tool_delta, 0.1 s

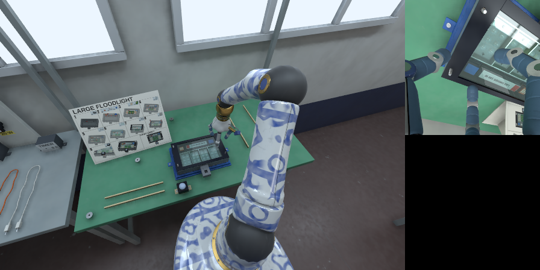R 83 686 549, -5 100 -1, -96 -5 -28, 65, tips 0 -40 147, 35 20 147, -36 21 147. Base. Camera 1605, 0 77 64, 100 0 0

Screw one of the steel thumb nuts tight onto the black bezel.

R471482496501500495480t500510500i492495500m508495500 B500500500
